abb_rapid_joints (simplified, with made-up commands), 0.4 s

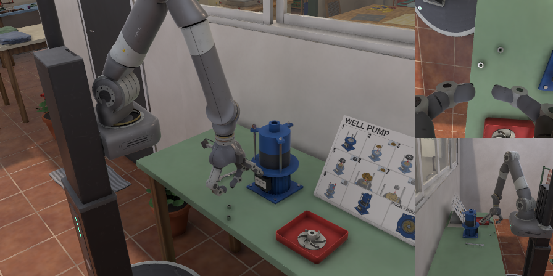R joints 54 28 2 137 -7 17 -65, 279 -278 120, 0 1 -100, 98 19 0, 22, tips 0 -24 158, 30 124 157, 0 21 160, -30 125 157. Torso joints 840. Camera -330 -1245 891, 44 78 -45, 85 -53 -8
MoveAbsJ [53.7,28.4,1.8,137.1,-6.6,17.1,-65.4], v10, fine, tool0;
g_MoveTo 22.0;
Set_thumb [0.0,-24.2,157.8];
Set_index [30.3,124.3,157.2];
Set_middle [0.0,21.1,160.4];
Set_ring [-30.3,124.8,156.6];
Set_torso [840.3];

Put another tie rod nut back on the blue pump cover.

MoveAbsJ [53.0,41.0,0.5,134.7,-5.3,4.6,-62.0], v200, fine, tool0;
g_MoveTo 21.7;
Set_thumb [0.0,-24.1,157.8];
Set_index [30.3,124.8,156.7];
Set_middle [0.0,21.3,160.5];
Set_ring [-30.3,124.1,157.2];
